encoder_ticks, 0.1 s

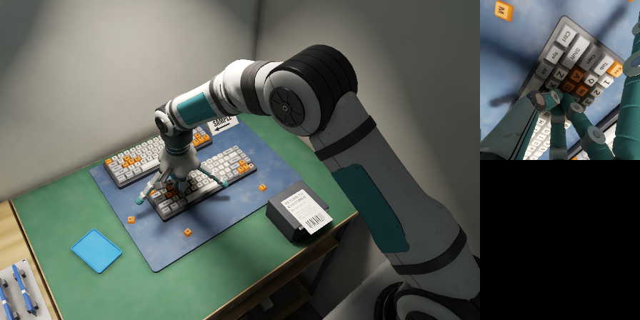R joints -7 50 85 0 44 30, 667 70 56, 1 0 -100, 92 -39 1, 0, tips 0 -8 148, 113 -37 129, 5 3 149, -6 3 149, -112 -37 129. Torso joints 764. Base. Camera 107 383 895, 48 -45 -75, -63 -77 5
1973,2616,3020,2047,2546,2388,0,0,-8,148,113,-37,129,5,3,149,-6,3,149,-112,-37,129,764,0,0,2048

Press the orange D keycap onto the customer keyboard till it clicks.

1973,2643,3013,2050,2535,2386,0,0,-1,144,108,-35,134,0,0,147,-1,2,146,-107,-35,133,763,0,0,2048
